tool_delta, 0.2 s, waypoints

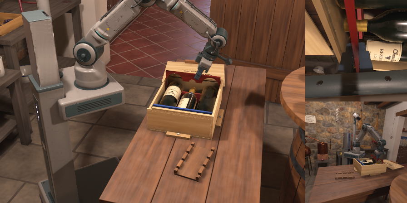R 204 764 1544, -32 91 26, -27 18 -95, 8. Base. Camera 913, 0 50 86, 100 0 0

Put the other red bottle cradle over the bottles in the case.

R503500505500500500492 B500500500
